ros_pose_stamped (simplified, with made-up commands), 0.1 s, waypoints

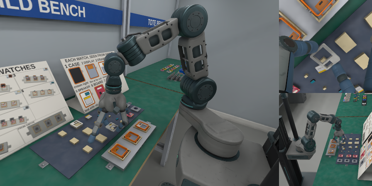R 456 119 863, 1 0 -100, 100 -4 1, 42, tips 0 -31 157, 117 0 144, 0 30 157, -115 0 145. Base. Camera 161 519 1253, 38 -82 -42, -88 -46 9
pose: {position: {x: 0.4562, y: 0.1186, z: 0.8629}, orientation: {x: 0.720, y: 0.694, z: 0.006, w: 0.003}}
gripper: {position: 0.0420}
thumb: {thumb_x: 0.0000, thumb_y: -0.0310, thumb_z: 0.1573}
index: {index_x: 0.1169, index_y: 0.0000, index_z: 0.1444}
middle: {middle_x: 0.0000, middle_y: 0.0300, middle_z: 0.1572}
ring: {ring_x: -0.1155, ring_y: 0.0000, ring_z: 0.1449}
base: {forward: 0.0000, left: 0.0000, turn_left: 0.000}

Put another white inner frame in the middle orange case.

pose: {position: {x: 0.4142, y: 0.1041, z: 0.8608}, orientation: {x: 0.719, y: 0.695, z: 0.002, w: 0.000}}
gripper: {position: 0.0274}
thumb: {thumb_x: 0.0000, thumb_y: -0.0291, thumb_z: 0.1566}
index: {index_x: 0.1189, index_y: 0.0000, index_z: 0.1424}
middle: {middle_x: 0.0000, middle_y: 0.0268, middle_z: 0.1560}
base: {forward: 0.0003, left: 0.0000, turn_left: 0.000}
